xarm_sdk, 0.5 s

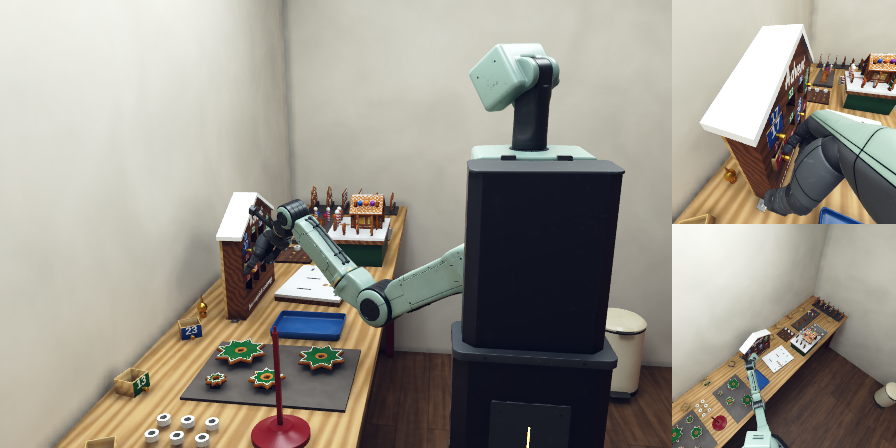R 488 700 1023, -12 57 -81, 99 9 -8, 43, tips 19 14 149, 20 99 150, 8 52 90, -13 48 80. Base. Camera -1072 160 1611, 95 17 -28, 17 -98 -2
arm.set_servo_cartesian([487.8, 700.5, 1022.6, -174.3, -35.3, 91.8])
arm.set_gripper_position(315)
arm.move_thumb(19.4, 13.7, 148.7)
arm.move_index(19.8, 98.6, 150.3)
arm.move_middle(7.9, 52.4, 89.6)
arm.move_ring(-13.3, 48.4, 79.8)
base.move(0.0, 0.0, 0.0)

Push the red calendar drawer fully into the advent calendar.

arm.set_servo_cartesian([487.4, 710.3, 1023.4, -174.4, -35.2, 91.9])
arm.set_gripper_position(318)
arm.move_thumb(19.3, 13.8, 148.7)
arm.move_index(19.9, 99.0, 150.3)
arm.move_middle(7.9, 52.4, 89.7)
arm.move_ring(-13.3, 48.4, 79.9)
base.move(-0.1, 0.0, 0.0)
